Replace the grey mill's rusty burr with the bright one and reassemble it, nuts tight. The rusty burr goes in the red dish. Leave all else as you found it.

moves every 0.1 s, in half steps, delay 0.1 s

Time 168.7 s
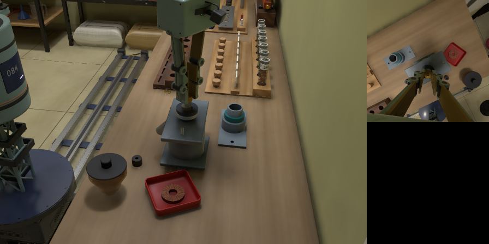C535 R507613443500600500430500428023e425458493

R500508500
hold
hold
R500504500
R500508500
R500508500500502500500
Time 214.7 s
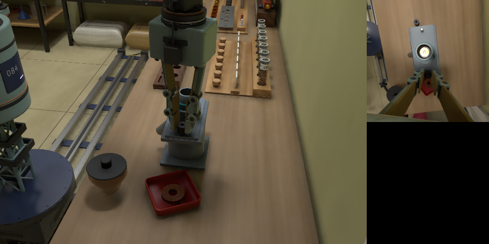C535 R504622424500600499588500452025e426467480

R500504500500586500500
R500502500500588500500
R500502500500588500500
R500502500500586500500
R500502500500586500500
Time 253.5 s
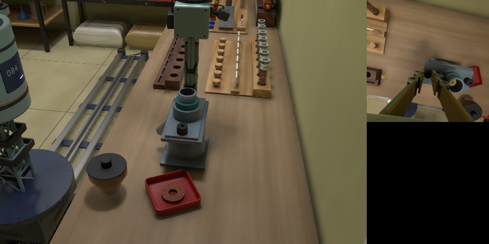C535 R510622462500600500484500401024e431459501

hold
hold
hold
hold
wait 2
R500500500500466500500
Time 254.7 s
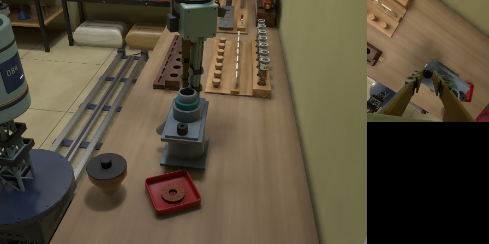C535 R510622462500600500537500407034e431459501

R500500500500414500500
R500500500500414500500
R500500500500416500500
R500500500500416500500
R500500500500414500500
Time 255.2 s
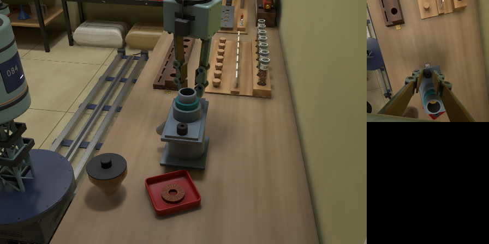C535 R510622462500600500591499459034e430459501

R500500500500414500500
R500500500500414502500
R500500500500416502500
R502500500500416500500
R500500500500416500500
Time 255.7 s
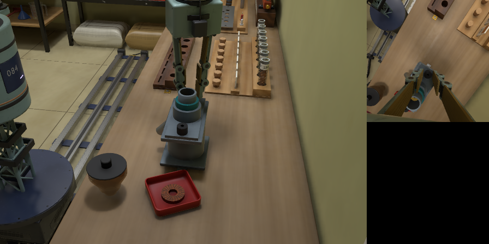C535 R510622462500600500594500534034e431459501

R500500500500416500500
R500500500500414500500
R500500500500414500500
R500500500500414500500
R500500500500416500500
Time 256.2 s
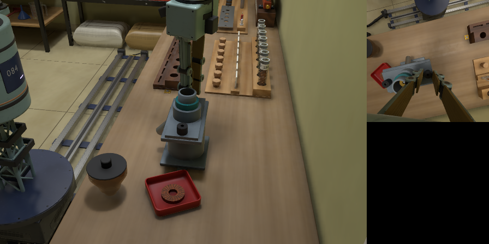C535 R510622462500600500544500590034e431459501

R500500500500416500500
R500500500500416500500
R500500500500414500500
R500500500500414500500
R500500500500416500500
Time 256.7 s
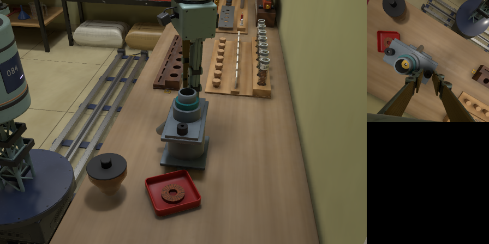C535 R510622462500600500468500595034e430459501

R500500500500416500500
R500500500500416500500
R500500500500414500500
R500500500500414500500
R500500500500416500500
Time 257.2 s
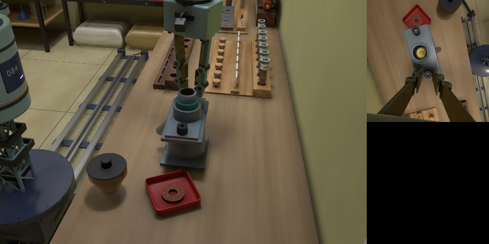C535 R510622462500600500411500546034e431459501

R500500500500416500500
R500500500500414500500
R500500500500414500500
R500500500500416500500
R500502500500416500500
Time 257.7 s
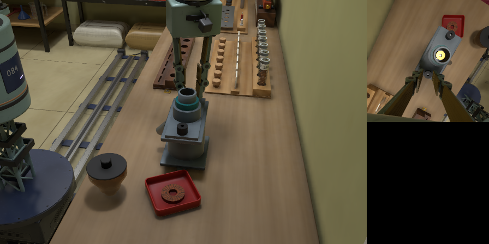C535 R510622462500600500404500471034e431459501

R500500500500414500500
R500500500500420500466
R500498500500450500500
R500498500500482500500
R500498500
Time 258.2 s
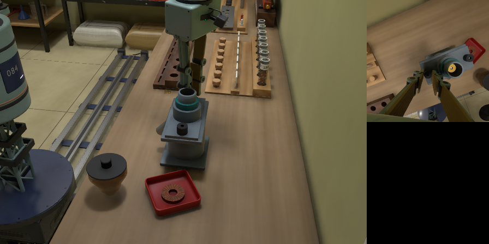C535 R510622462500600500438500421024e431459501

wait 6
R500496500
hold
hold
R500496500500534500500
R500496500500568500500
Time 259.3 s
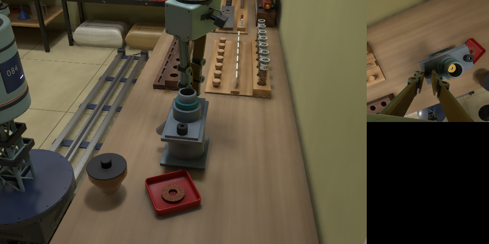C535 R510622462500600500436500423023e431459501

R500496500500584500500
R500496500500584500500
R500496500500586500500
R500496500500586500500
R500496500500584500500
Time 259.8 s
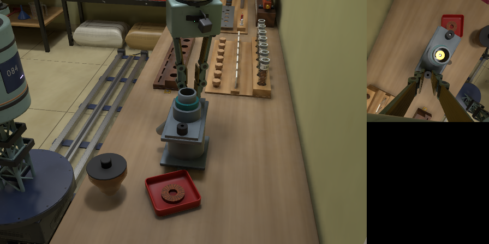C535 R510622462500600500401500488023e431459501

R500496500500584500500
R500496500500586500500
R500496500500586500500
R500496500500586500500
R500496500500584500500
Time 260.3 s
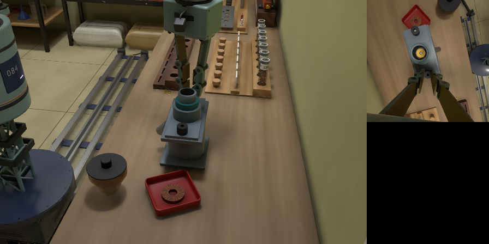C535 R510622462500600500420500560023e431459501

R500496500500584500500
R500496500500586500500
R500496500500586500500
R500496500500586500500
R502496500500584500500
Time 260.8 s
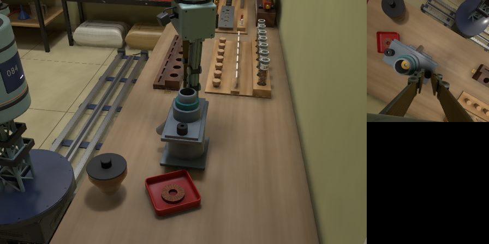C535 R510622462500600500485500599023e430459501

R502496500500584500500
R500496500500586500500
R500496500500586500500
R500496500500586500500
R500496500500584500500
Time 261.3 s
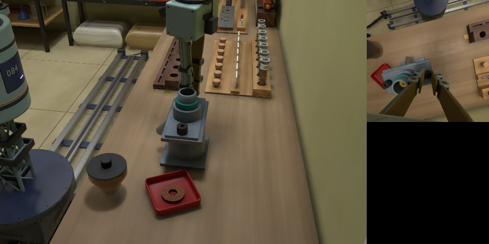C535 R510622462500600500558500582023e431459501

R500496500500584500500
R500496500500584500500
R500496500500586500500
R500496500500586500500
R500496500500586500500
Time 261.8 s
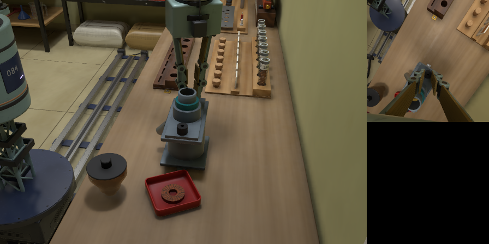C535 R510622462500600500598500518023e431459501

R500494500500586500500
R500494500500584500500
R500494500500584500500
R500494500500586500500
R500494500500586500500
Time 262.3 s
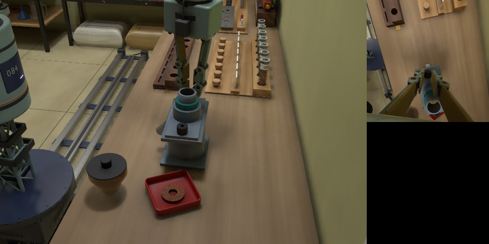C535 R510622462500600500583500445023e431459501

R500494500500586500500
R500494500500584500500
R500494500500584500500
R500494500500584500500
R500494500500586500500
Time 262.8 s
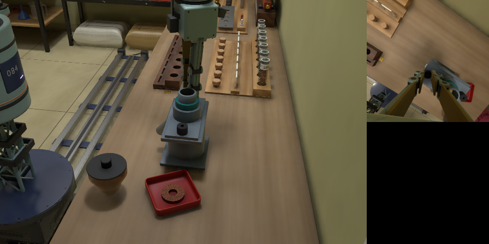C535 R510622462500600500521500402023e431459501

R500494500500580500511
R500494500500552500500
hold
hold
hold
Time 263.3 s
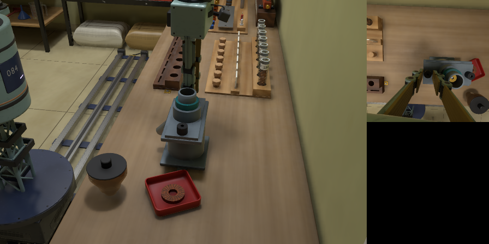C535 R510621462500600500475500403034e430459501

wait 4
R500502500
hold
hold
hold
R500500500500466500500
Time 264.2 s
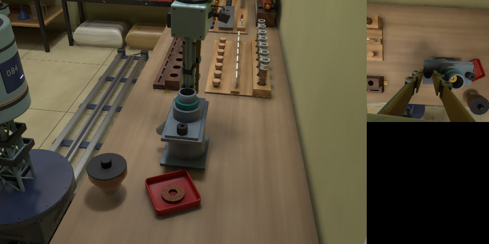C535 R510622462500600500476500403034e431459501

R500500500500432500500
R500500500500416500500
R500500500500414500500
R500500500500414500500
R500500500500414500500
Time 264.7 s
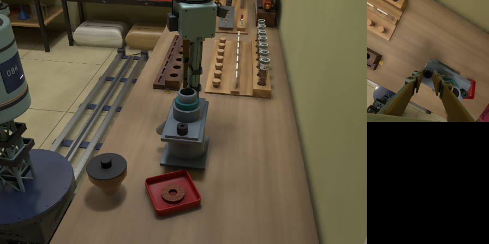C535 R510622462500600500529500404034e431459501

R500500500500416500500
R500500500500416500500
R500500500500416500500
R500500500500414500500
R500500500500414500500
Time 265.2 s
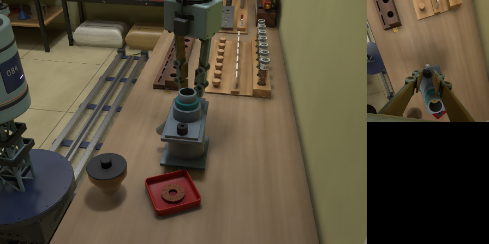C535 R510622462500600500588500452034e431459501

R500500500500416500500
R500500500500416500500
R500500500500416500500
R500500500500414500500
R500500500500414500500
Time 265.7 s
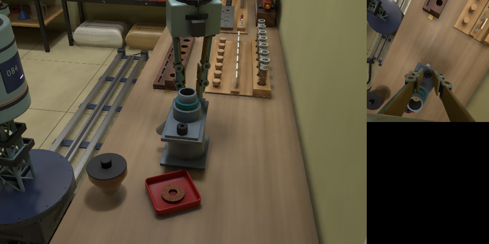C535 R510622462500600500596500526034e430459501

R500500500500416500500
R500500500500416500500
R500500500500416500500
R500500500500414500500
R500500500500414500500
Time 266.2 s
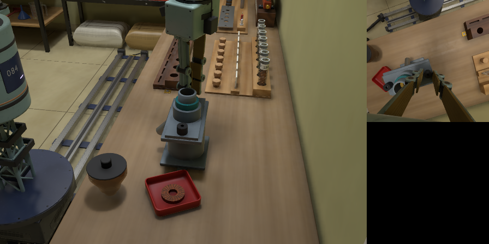C535 R510622462500600500551500586034e430459501

R500500500500416500500
R500500500500416500500
R500500500500414500500
R500500500500414500500
R500500500500414500500
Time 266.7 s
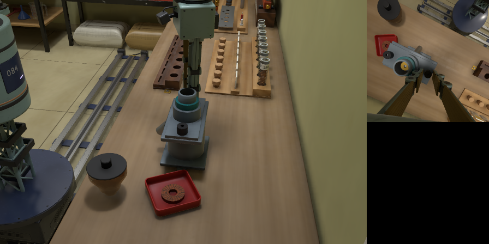C535 R510622462500600500476500597034e430459501

R500500500500416500500
R500500500500416500500
R500500500500416500500
R500500500500414500500
R500500500500414500500
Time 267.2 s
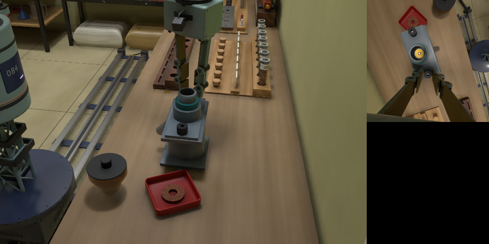C535 R510622462500600500415500553034e431459501

R500500500500416500500
R500500500500416500500
R500500500500416500500
R500500500500414500500
R500500500500414500500
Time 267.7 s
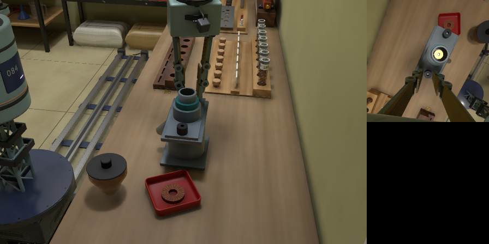C535 R510622462500600500402500479034e431459501

R500500500500416500500
R500500500500422500466
R500500500500450500500
R500502500500480500500
hold
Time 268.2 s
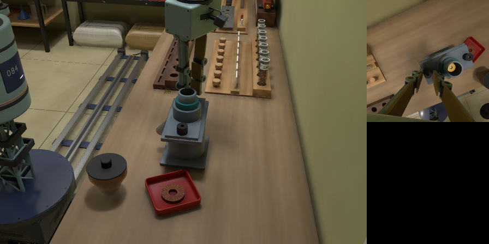C535 R510622462500600500437500422032e431459501

hold
hold
hold
R500502500500534500500
R500502500500570500500
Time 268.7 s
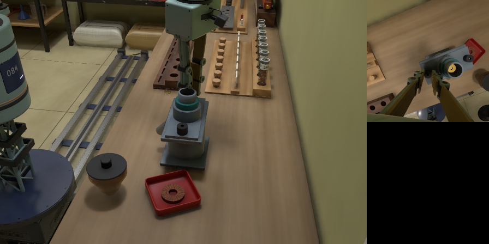C535 R510622462500600500437500422024e431459501

R500502500500586500500
R500502500500586500500
R500502500500586500500
R500502500500586500500
R500502500500586500500
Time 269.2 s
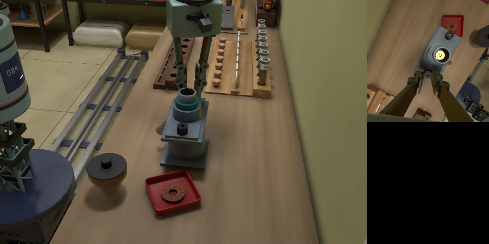C535 R510622462499600500401499487024e431459501

R500502500500586500500
R500502500500584500500
R500502500500584500500
R500502500498586500500
R500502500498586500500
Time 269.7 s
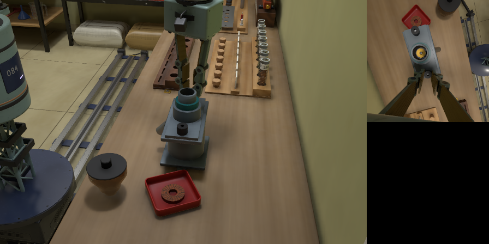C535 R510622462500600501420499560024e431459501

R500502500500584500500
R500502500500584498500
R500502500500586498500
R500502500500586500500
R500502500500584500500
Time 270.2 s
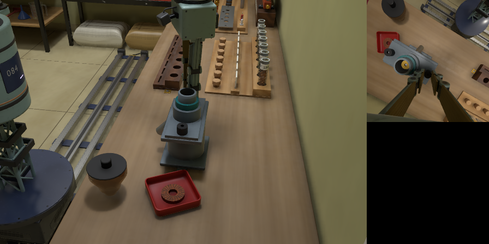C535 R510622462500600500485500599024e430459501

R500502500500584500500
R500502500500584500500
R500500500500586500500
R500500500500586500500
R500500500500586500500
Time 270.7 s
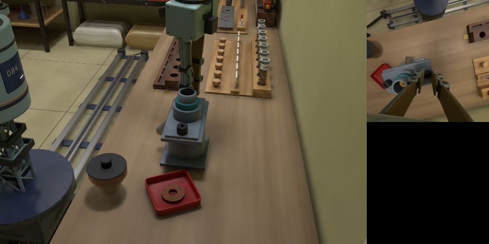C535 R510622462500600500558500582024e430459501

R500500500500584500500
R500500500500584500500
R500500500500586500500
R500500500500586500500
R500500500500584500500
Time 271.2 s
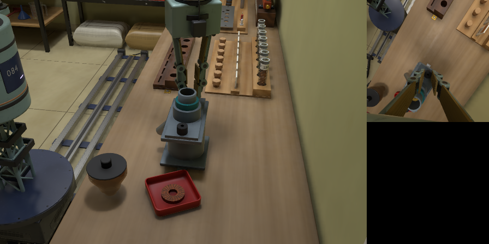C535 R510622462501600500598500518024e430459501

R500500500500584502500
R500500500500586502500
R500500500500586500500
R500500500500584500500
R500500500500584500500
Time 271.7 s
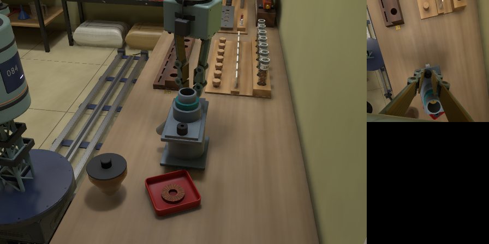C535 R510622462500600500583500445024e431459501

R500500500500586500500
R500500500500586500500
R500500500500584500500
R500500500500584500500
R500500500500586500500
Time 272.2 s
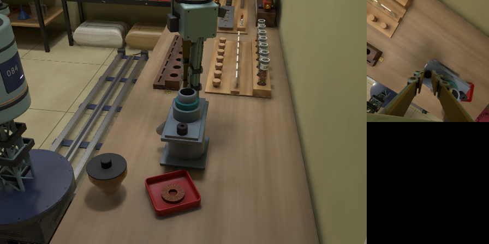C535 R510622462500600500521500402024e431459501

R500500500500580500510
R500500500500550500500
R500500500500520500500
hold
hold
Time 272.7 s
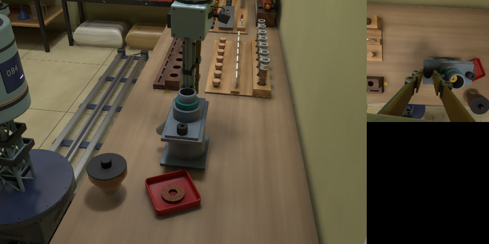C535 R510622462500600500475500403035e431459501

hold
R500500500500464500500
R500500500500430500500
R500500500500414500500
R500500500500414500500
R500500500500414500500
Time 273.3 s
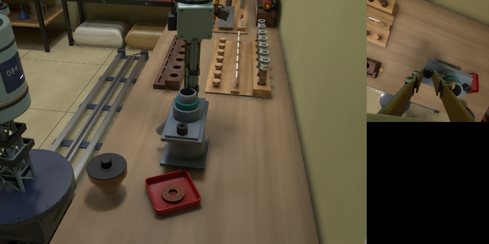C535 R510622462500600500514500401035e431459501

R500500500500416500500
R500500500500416500500
R500500500500414500500
R500500500500414500500
R500500500500416500500
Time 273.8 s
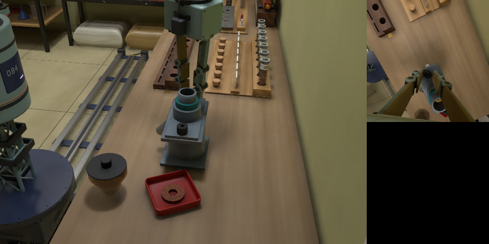C535 R510622462500600500579500439035e431459501

R500500500500416500500
R500500500500414500500
R500500500500414500500
R500500500500416500500
R500500500500416500500
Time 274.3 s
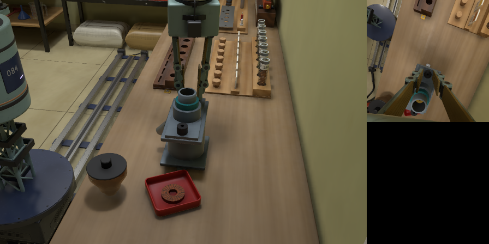C535 R510622462500600500599500512035e431459501

R500500500500414500500
R500500500500414500500
R500500500500416502500
R500500500500416502500
R500500500500416500500
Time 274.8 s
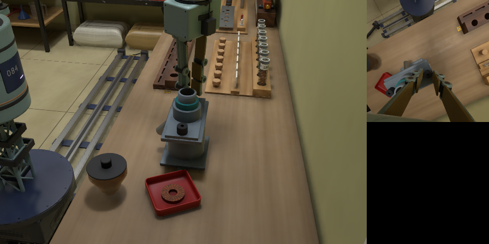C535 R510622462500600500563500578035e431459501

R500500500500416500500
R500500500500416500500
R500500500500414500500
R498500500500414500500
R500500500500416500500
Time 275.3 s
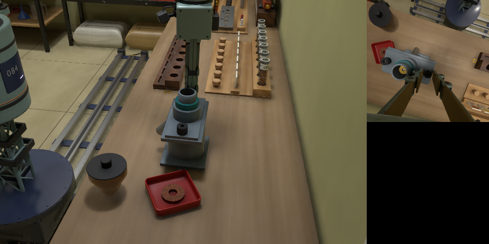C535 R510622462500600500491500600035e431459501

R500500500500416500500
R500500500500414500500
R500500500500414500500
R500500500500416500500
R500500500500416500500
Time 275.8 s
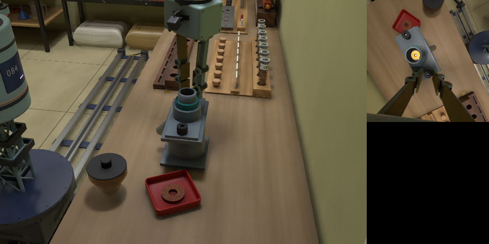C535 R510622462500600500424500565035e431459501

R500500500500416500500
R500500500500416500500
R500500500500414500500
R500498500500414500500
R500500500500416500500
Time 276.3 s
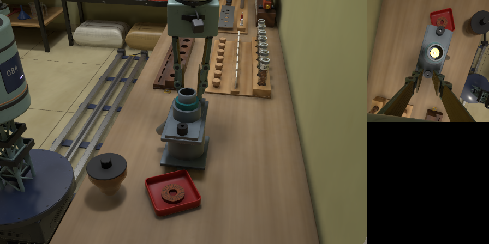C535 R510622462500600500400500494035e431459501

R500500500500416500500
R500500500500416500500
R500502500500420500465
R500502500500450500500
R500502500500480500500
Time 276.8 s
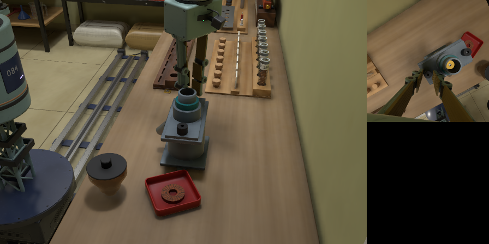C535 R510622462500600500432500427035e431459501

hold
hold
hold
hold
R500502500500534500500
R500502500500568500500
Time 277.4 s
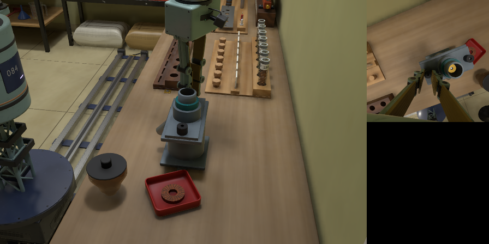C535 R510622462500600500438500421024e431459501

R500502500500586500500
R500502500500586500500
R500502500500584500500
R500502500500584500500
R500502500500584500500
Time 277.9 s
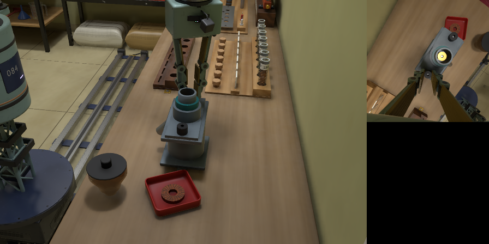C535 R510622462500600500402500479024e431459501

R500502500500584500500
R500500500500584500500
R500500500500584500500
R500500500500584500500
R500500500500584500500
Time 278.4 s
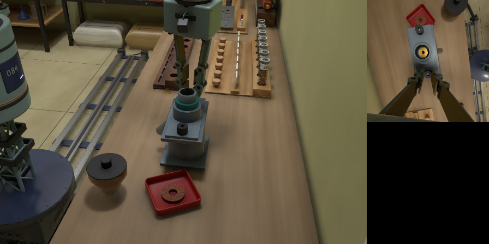C535 R510622462500600500415500552024e431459501

R500500500500584500500
R500500500500584500500
R500500500500584500500
R500500500500584500500
R500500500500584500500
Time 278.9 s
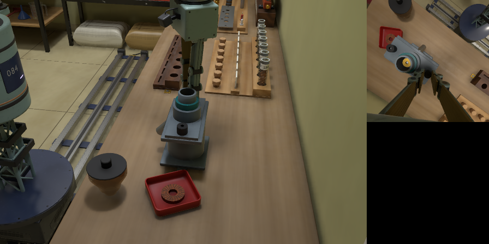C535 R510622462500600500474500597024e431459501

R500500500500584500500
R500500500500584500500
R500500500500584500500
R500500500500584500500
R500500500500584500500
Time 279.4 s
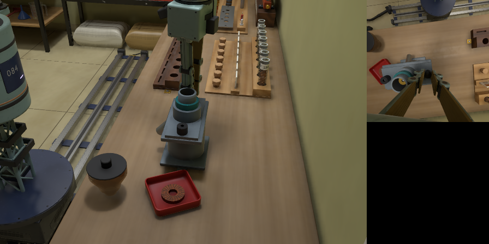C535 R510622462500600500548500588024e431459501

R500500500500584500500
R500500500500584500500
R500500500500584500500
R500500500500584500500
R500500500500584500500
